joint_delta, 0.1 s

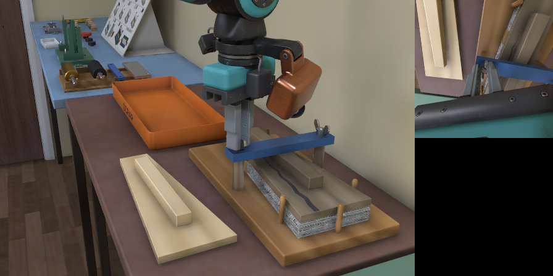R joints -19 1 107 -1 72 80, 622 193 106, 1 -1 -100, 87 49 0, 14. Camera 389 -408 389, 27 88 -40, 96 -29 0

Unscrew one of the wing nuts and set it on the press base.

R500482520500502492486
